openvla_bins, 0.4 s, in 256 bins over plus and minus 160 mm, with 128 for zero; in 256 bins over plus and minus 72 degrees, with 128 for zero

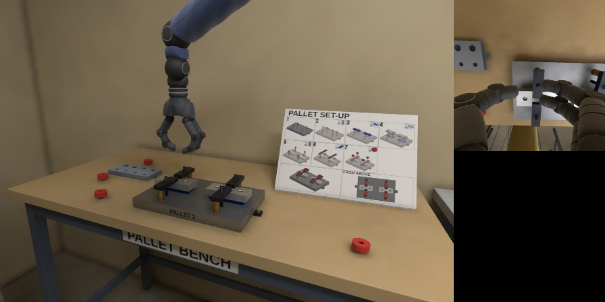R -155 -1 923, -1 96 26, 91 12 -41, 37, tips 0 -30 159, 15 29 160, -15 29 160. Base. Camera 1239, 1 -97 -26

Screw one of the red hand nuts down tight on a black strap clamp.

128 128 128 128 128 128 76 128 123 134 128 134 134 128 134 134 128 128 128
